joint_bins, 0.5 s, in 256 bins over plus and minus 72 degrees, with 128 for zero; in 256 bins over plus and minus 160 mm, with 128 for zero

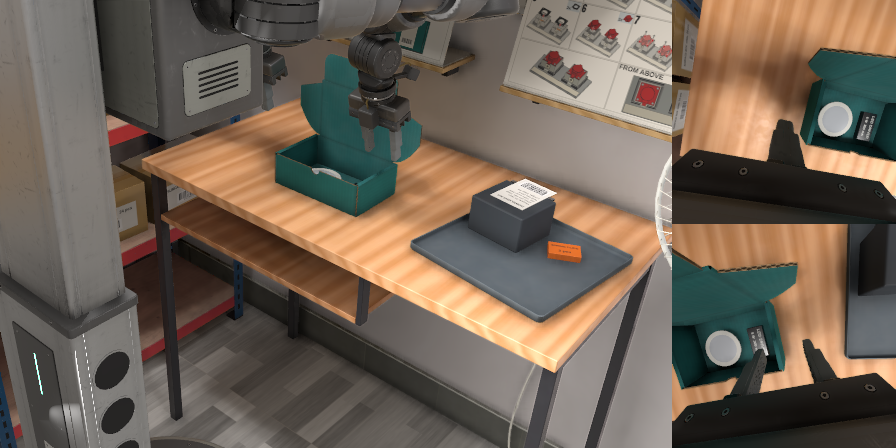R joints 86 14 -112 97 -66 -21 -10, 535 -108 940, 25 1 -97, 2 -100 0, 51. L joints 89 25 -115 107 -63 -22 -9, 521 188 952, 26 0 -97, 2 -100 0, 0. Torso joints 860. Base. Camera -614 -887 1584, 68 52 -51, 63 -77 5

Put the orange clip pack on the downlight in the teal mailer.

134 166 122 129 144 138 76 149 128 129 128 128 128 128 127 1 128 128 128 128
